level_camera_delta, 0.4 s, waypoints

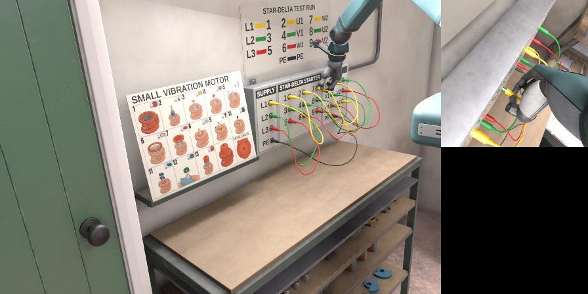R 389 312 1464, -56 82 -13, 62 52 58, 0, tips 17 34 106, 19 54 109, 7 45 63. Camera 1472, -3 33 94, 100 9 0

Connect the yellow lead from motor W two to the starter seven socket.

R501495505500500500499t502513493i503487491m500500500
